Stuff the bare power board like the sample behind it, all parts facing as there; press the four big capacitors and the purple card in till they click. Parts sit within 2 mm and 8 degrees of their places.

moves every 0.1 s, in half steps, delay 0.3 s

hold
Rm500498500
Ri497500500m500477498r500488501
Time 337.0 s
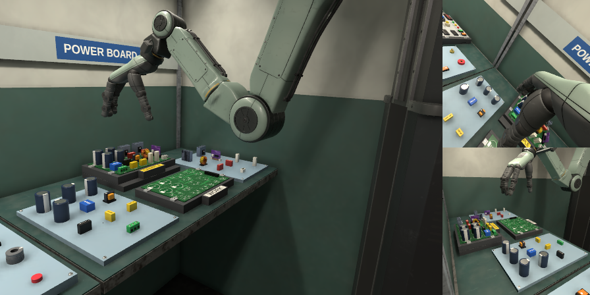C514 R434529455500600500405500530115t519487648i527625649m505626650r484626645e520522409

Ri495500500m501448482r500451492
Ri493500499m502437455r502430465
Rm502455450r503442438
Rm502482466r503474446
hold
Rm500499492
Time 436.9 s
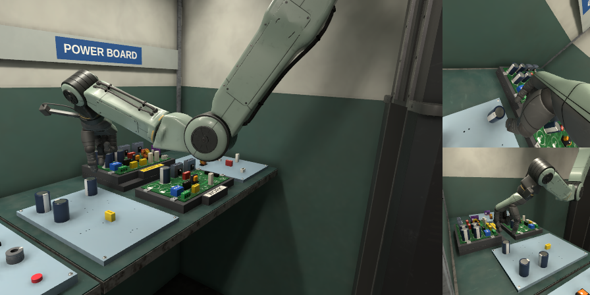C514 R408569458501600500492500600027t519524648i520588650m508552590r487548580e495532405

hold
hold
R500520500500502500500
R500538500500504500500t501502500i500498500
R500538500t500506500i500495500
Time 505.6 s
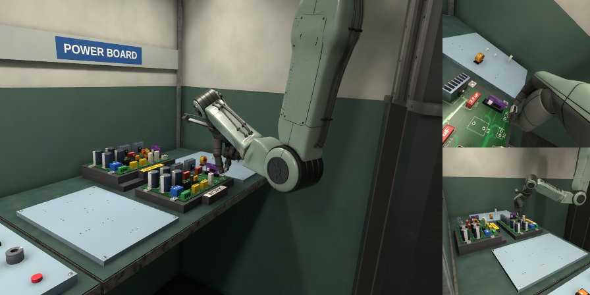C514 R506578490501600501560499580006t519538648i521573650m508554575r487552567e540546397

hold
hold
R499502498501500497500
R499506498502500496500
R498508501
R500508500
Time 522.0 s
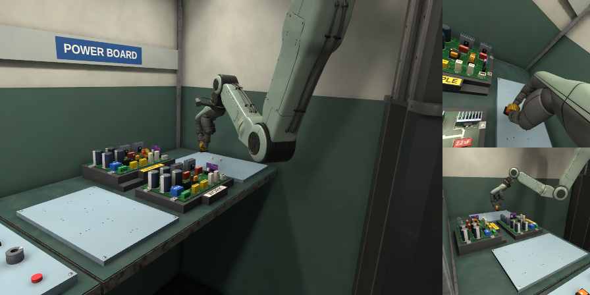C514 R486565524500600501458499591001t519542648i521571650m508553577r487550569e533540424

R501492437499538498500
R501498437499538498500
R501504437499536498500
R500514440499536498500
R501526444497536499500
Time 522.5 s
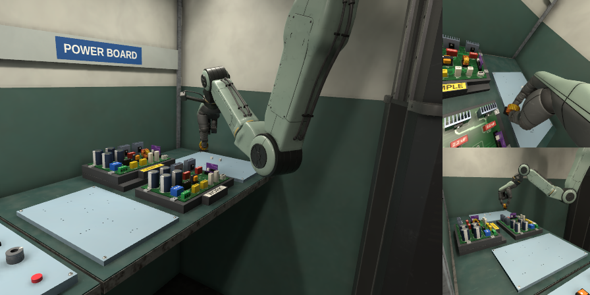C514 R487560507500600501493499600002t519542648i521571650m508554576r487552568e533543411

R501540451497536499500
R502552463499536498500
R500552478499538498500
R499546488499538498500
R499534496497536499500
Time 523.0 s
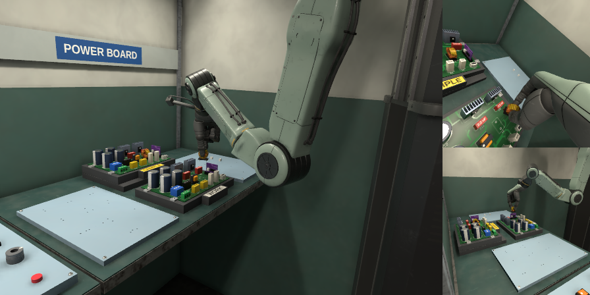C514 R488565491500600501528499596002t519542648i521571650m508554576r487552568e535545402

R499522498498532501500
R500510500500520500500
hold
hold
hold
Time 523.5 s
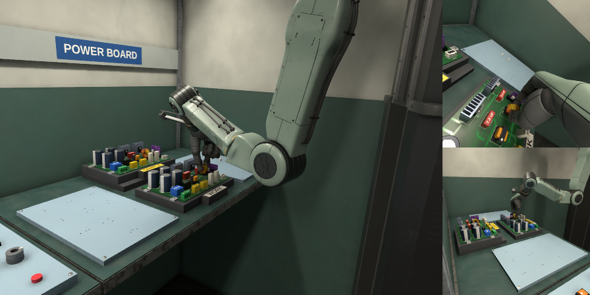C514 R488576487500600500559500581002t519542648i521571650m508554576r487552568e532545403

hold
R499500498502500499500
R498502497505502497500t504518494
R499506498505502497500
R499508498
R500508500
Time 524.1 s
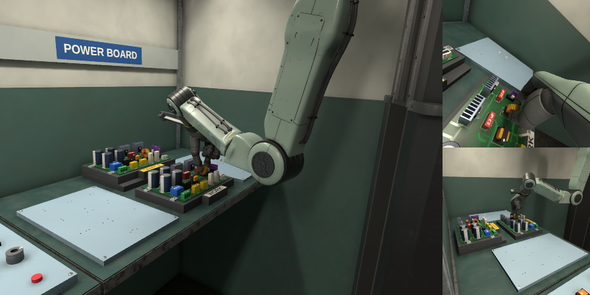C514 R488576487501600501562499579002t519542648i521571650m508554576r487552568e532545403

R500508500
R500508500
R500508500
R500506500
hold
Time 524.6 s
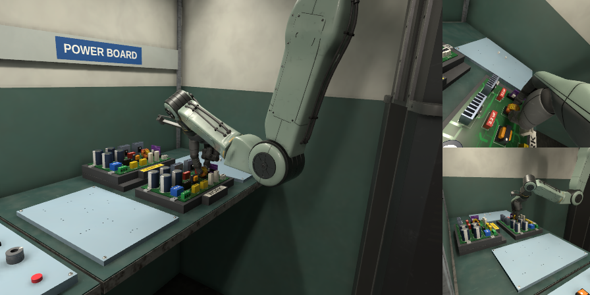C514 R488579487502600503562496578002t520541648i521571650m508554576r487552568e532545403

R500502500
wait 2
Rt501509497i501491497
Rt500499500i500499500
Ri500501500
hold
Rt501500500i500501500
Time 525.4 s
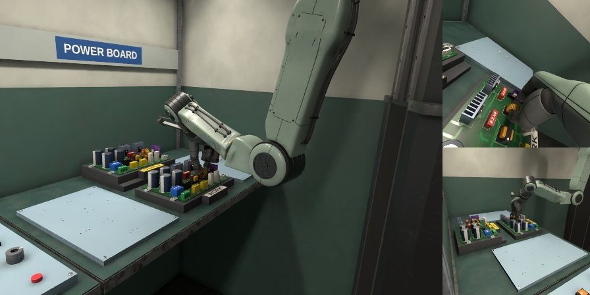C514 R488580487502600503562496578003t520541648i521571650m508554576r487552568e532545402

Rt500499500
Rt500497500i499503500
hold
Ri500502500m500500501r500499501
Ri500501500m500498504r500498505
R500492500m500496507r500499506
R500480500t500499500m500500506r500499507
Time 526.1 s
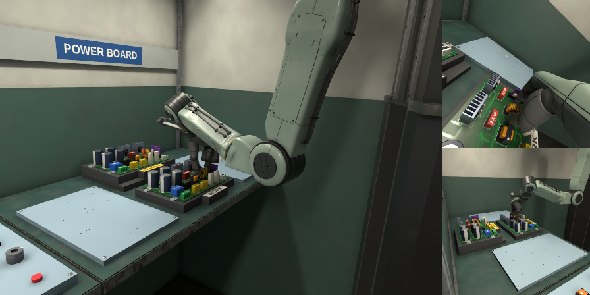C514 R488580487502600503562496578008t520537648i521575650m508554576r487552568e532545402

R500462500m500500504r500499506
R500444500m500500503r500498505
R500430500500492500500t499496500i499504500m500500503r500499503
R500420500500476500500
R500416500500466500500t500497500m499500503
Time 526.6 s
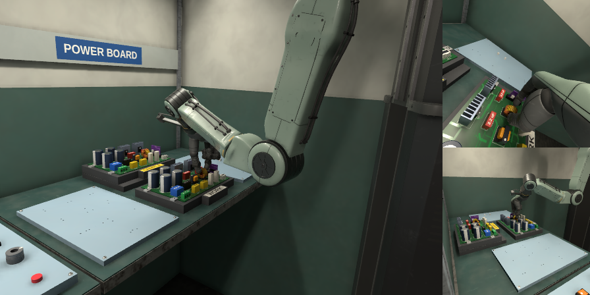C514 R488575487502600503562496578009t520536648i521576650m508552583r487549576e531545403

R500416500499464498500m499500503
R500438500499474498500
R500474500500488500500
R500496500
R500500500
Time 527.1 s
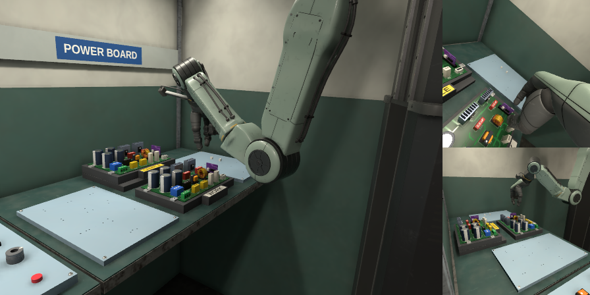C514 R488553487502600503543496590014t519532648i520580650m508552588r487548579e529544406

hold
hold
hold
hold
hold
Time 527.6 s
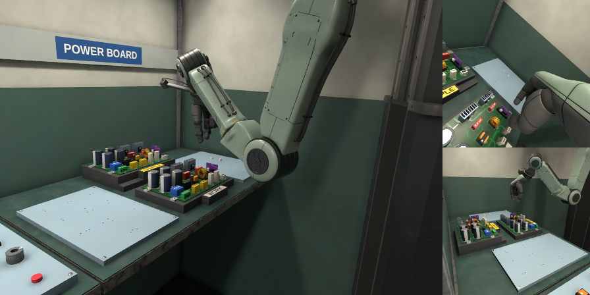C514 R488550487501600503538496592015t520532648i520581650m508552589r487548579e529544406

hold
hold
hold
hold
hold
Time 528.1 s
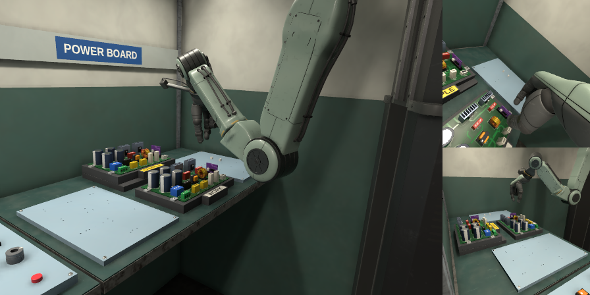C514 R488550487501600503538496592015t520532648i520581650m508552589r487548579e529544406

done
